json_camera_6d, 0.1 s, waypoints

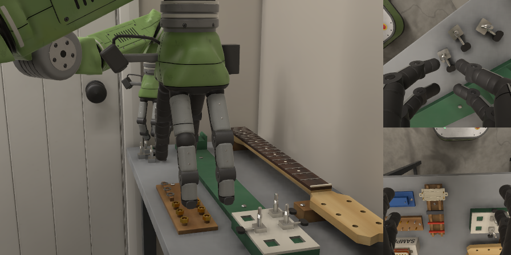R -2 45 505, 0 97 24, -24 -24 94, 126, tips 18 -74 147, 18 74 147, -18 74 147, -18 -74 147. L -85 16 1126, 0 97 24, 37 -22 90, 18, tips 19 17 147, 18 -17 147, -18 -17 146, -18 16 146. Base. Camera 1222, 0 -97 -24
{"right": {"position": [-0.002, 0.045, 0.505], "rotation": [-0.971, 0.058, -0.233, -0.240, -0.235, 0.942], "gripper": 0.126, "thumb": [0.018, -0.074, 0.147], "index": [0.018, 0.074, 0.147], "middle": [-0.018, 0.074, 0.147], "ring": [-0.018, -0.074, 0.147]}, "left": {"position": [-0.085, 0.016, 1.126], "rotation": [-0.928, -0.092, 0.360, 0.371, -0.223, 0.901], "gripper": 0.018, "thumb": [0.019, 0.017, 0.147], "index": [0.018, -0.017, 0.147], "middle": [-0.018, -0.017, 0.146], "ring": [-0.018, 0.016, 0.146]}, "base": [0.000, 0.000, 0.000]}

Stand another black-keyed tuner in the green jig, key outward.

{"right": {"position": [-0.002, 0.045, 0.504], "rotation": [-0.971, 0.059, -0.233, -0.240, -0.236, 0.942], "gripper": 0.126, "thumb": [0.018, -0.074, 0.147], "index": [0.018, 0.074, 0.147], "middle": [-0.018, 0.074, 0.147], "ring": [-0.018, -0.074, 0.147]}, "left": {"position": [-0.083, 0.050, 1.126], "rotation": [-0.928, -0.091, 0.360, 0.372, -0.223, 0.901], "gripper": 0.018, "thumb": [0.019, 0.018, 0.147], "index": [0.018, -0.017, 0.147], "middle": [-0.018, -0.017, 0.146], "ring": [-0.018, 0.016, 0.146]}, "base": [0.000, 0.000, 0.000]}
